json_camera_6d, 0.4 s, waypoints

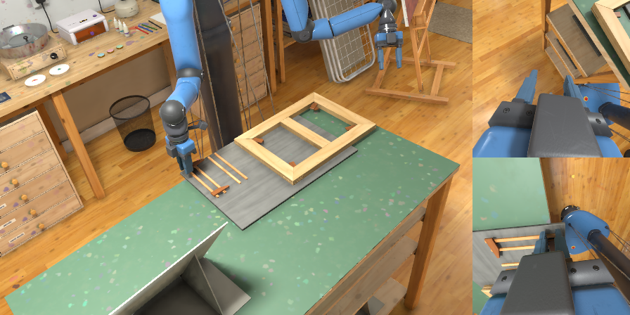R -165 33 1498, 11 75 65, -68 -42 60, 17. L 586 -349 1730, 8 100 5, -99 8 9, 55. Base. Camera 1028, -11 -75 -65
{"right": {"position": [-0.165, 0.033, 1.498], "rotation": [-0.727, 0.507, -0.462, -0.678, -0.423, 0.601], "gripper": 0.017}, "left": {"position": [0.586, -0.349, 1.730], "rotation": [-0.082, 0.057, -0.995, -0.993, 0.078, 0.086], "gripper": 0.055}, "base": [0.000, 0.000, 0.000]}

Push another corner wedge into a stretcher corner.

{"right": {"position": [-0.086, -0.001, 1.508], "rotation": [-0.092, 0.665, -0.741, -0.990, 0.019, 0.140], "gripper": 0.007}, "left": {"position": [0.586, -0.349, 1.730], "rotation": [-0.082, 0.056, -0.995, -0.993, 0.078, 0.086], "gripper": 0.055}, "base": [0.000, 0.000, 0.000]}
